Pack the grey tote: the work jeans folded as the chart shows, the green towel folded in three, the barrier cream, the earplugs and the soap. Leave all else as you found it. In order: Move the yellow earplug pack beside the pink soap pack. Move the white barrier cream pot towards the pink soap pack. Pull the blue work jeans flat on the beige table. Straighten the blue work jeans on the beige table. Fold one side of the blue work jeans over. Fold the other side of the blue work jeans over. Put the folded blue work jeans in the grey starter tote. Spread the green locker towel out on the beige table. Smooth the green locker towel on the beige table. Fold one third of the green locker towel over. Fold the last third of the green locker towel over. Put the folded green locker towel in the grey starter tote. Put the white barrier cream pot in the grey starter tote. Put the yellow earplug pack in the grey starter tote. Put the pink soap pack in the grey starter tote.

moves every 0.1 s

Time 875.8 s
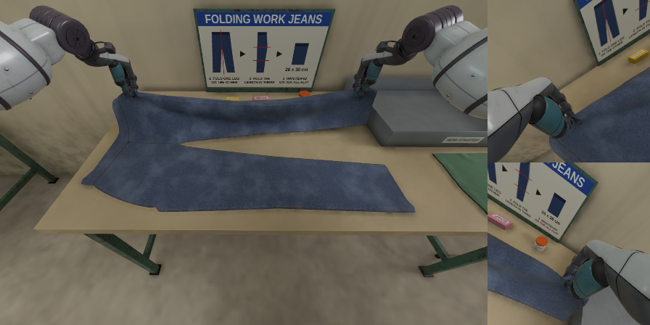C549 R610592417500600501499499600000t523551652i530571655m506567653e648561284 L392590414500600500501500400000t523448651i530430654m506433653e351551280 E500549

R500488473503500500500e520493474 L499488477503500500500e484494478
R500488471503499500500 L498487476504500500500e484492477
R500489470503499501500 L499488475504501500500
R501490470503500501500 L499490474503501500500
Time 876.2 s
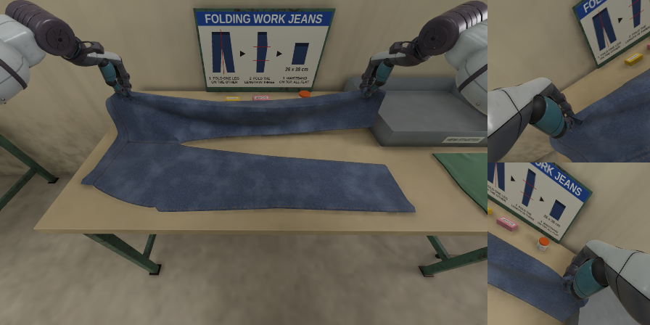C549 R610586406500600505499495600000t523551652i530571655m506567653e656558273 L392585405499600506501506400000t523448651i530430654m506433653e344548270 E500549

R500492469503500500500 L499492473503500499500
R500493468503500500500 L499493473503500499500
R500494470503500501500 L498494474503500500500
R501496473502500501500 L499495477502500500500
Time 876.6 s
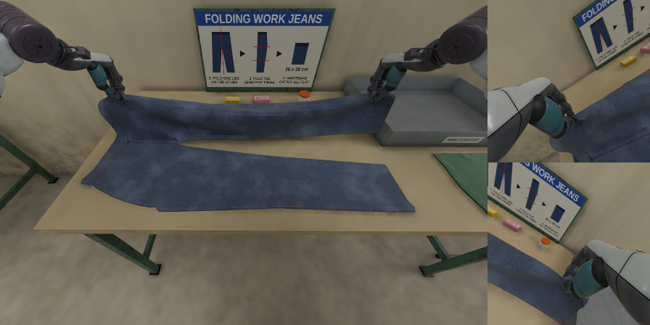C549 R610583392500599511499489599000t523551652i530571655m506567653e663556260 L391582393499599512501512401000t523448651i530430654m506433653e339547259 E500549

R501498480502500501500 L499498482501500500500
R500500486 L499500488
R500500493 L499500494500500500500
hold
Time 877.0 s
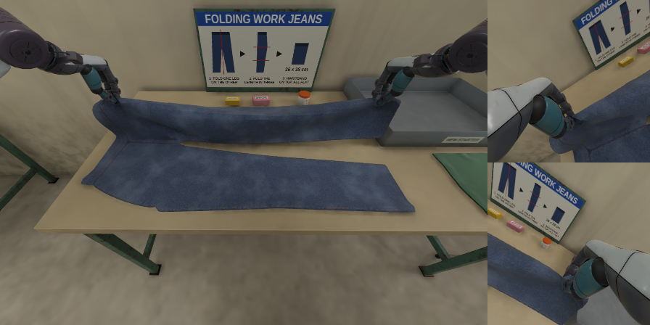C549 R610582386500599513499487599000t523551652i530571655m506567653e665554254 L391581387499599513501513401000t523448651i530430654m506433653e337547254 E500549

hold
hold
hold
hold
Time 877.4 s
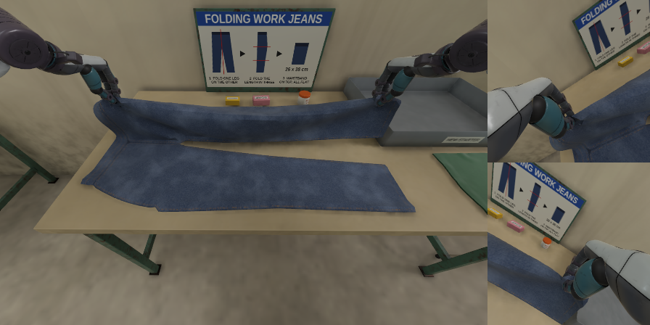C549 R610582385499599513499487599000t523551652i530571655m506567653e665554254 L392581387500599513501513401000t523448651i530430654m506433653e337547254 E500549

hold
hold
hold
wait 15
R501501495502500499500 L499501495502500500500
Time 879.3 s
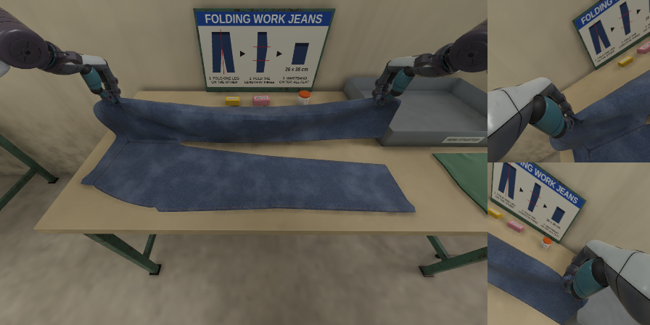C549 R610582385499599513499487599000t523551652i530571655m506567653e665554254 L392581387500599513501513401000t523448651i530430654m506433653e337547254 E500549

R501503489503500499500 L499502489503500500500
R501505481504500500500 L499503481505500500500
R500506477506500500500 L498504476506500500500
R500509474507500500500 L498506474506500499500
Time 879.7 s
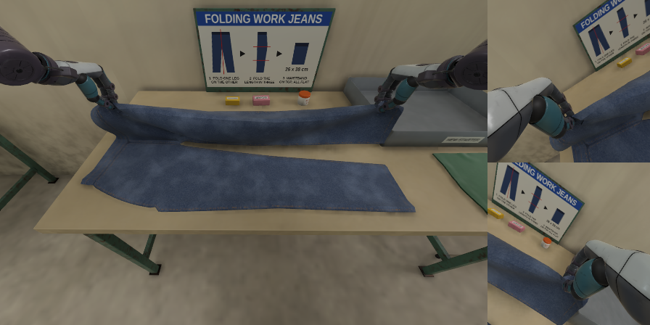C549 R610585378500598520499480598000t523551652i530571655m506567653e669552245 L391583380499598520501520402000t523448651i530430654m506433653e334546246 E500549

R500511473507500500500 L498507474507500499500
R501512473507500501500 L499510474507500500500
R501512472507500500500 L499511474507500500500
R501513472507500500500 L499511475507501499500
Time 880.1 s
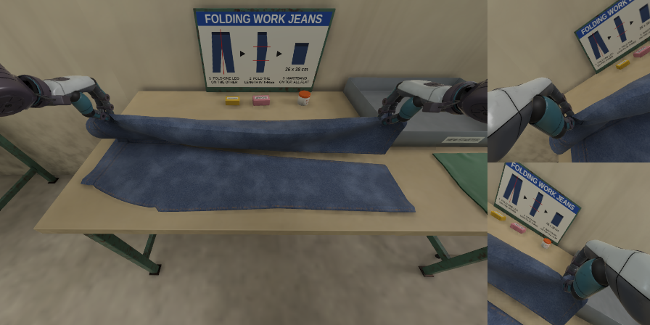C549 R610590368501595530500470595000t523551652i530571655m506567653e672546231 L391587370500595530501530405000t523448651i530430654m506433653e330544232 E500549

R500514473507499500500 L498511476507501499500
R500514474506499500500 L498512477507500500500
R500514475506500500500 L499513478506500500500
R500516475506500500500 L499515480506500500500
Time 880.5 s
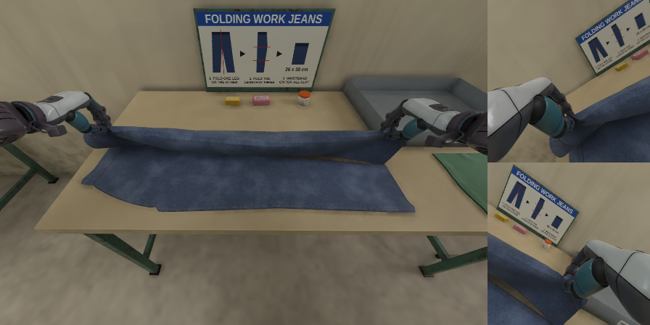C549 R610594359501593538499462593000t523551652i530571655m506567653e674538219 L391591362500592538501538408000t523448651i530430654m506433653e329541220 E500549

R500517475506500500500 L499517481506500500500
R500518475505500500500 L499518481506500500500
R500518476505499501500 L499518482505500500500
R501518477506499501500e499493482 L499520482505500500500
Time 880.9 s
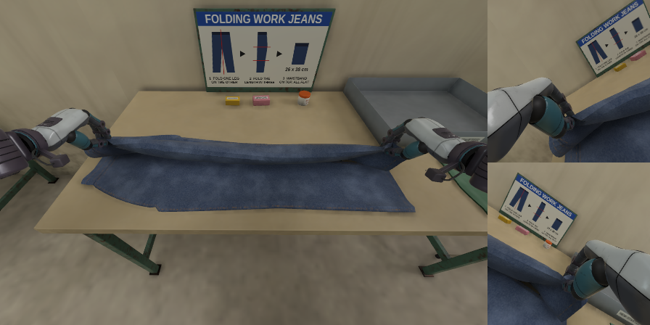C549 R610602348500588547499453588000t523552652i530571655m506567653e674531211 L391599354499588547501547412000t523448651i530430654m506433653e328538213 E500549

R500519477506500500500e500494484 L500520483506500499500
R500519477505500500500e499494488 L500520483506500499500
R500520476505500500500e499496488 L499520483505500500500
R501519477505500500500e499497489 L499520483505500500500
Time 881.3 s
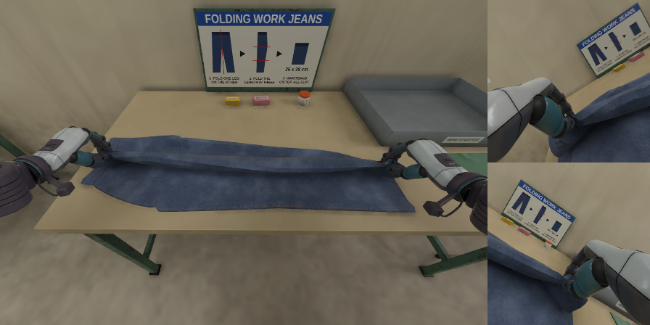C549 R610609339500584554499446584000t523552652i530571655m506567653e674529205 L391607348500584554501554416000t523448651i530430654m506434653e329536208 E500549

R500518477505500500500 L500519484505500500500
R500517479504500500500 L500518485504500500500
R500514482504500500500 L500515488504500500500
R501511487 L500512491
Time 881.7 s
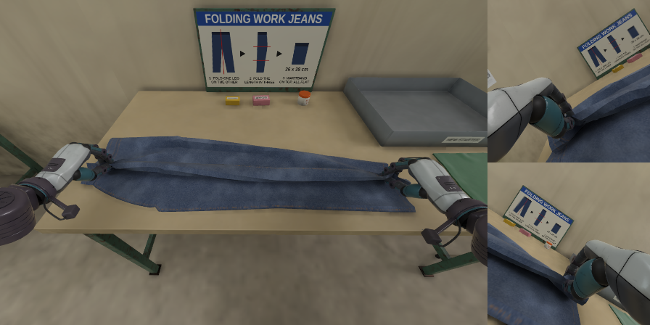C549 R610615332500581559499441581000t523552652i530571655m506567653e673528202 L391613343500581559501559419000t523448651i530430654m506434653e329536206 E500549

R501508491502500500500 L500508493502500500500
R500504495 L500504496
hold
hold
